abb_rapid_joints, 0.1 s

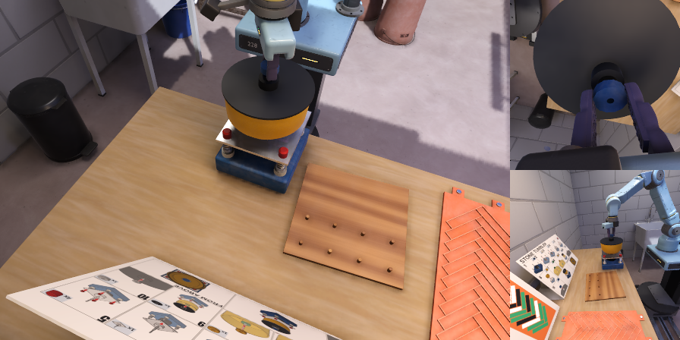R joints 3 27 25 93 -33 74 -116, 557 126 250, 0 0 -100, 86 50 0, 29. Torso joints 541. Base. Camera 1016 275 605, -55 -19 -82, -37 93 3
MoveAbsJ [3.3,27.2,25.1,92.8,-33.2,73.8,-115.7], vmax, fine, tool0;
g_MoveTo 28.7;
Set_torso [540.6];
Set_base [0.0,0.0,0.0];

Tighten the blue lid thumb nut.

MoveAbsJ [-1.4,26.7,19.6,92.6,-30.3,73.4,-91.6], vmax, fine, tool0;
g_MoveTo 0.0;
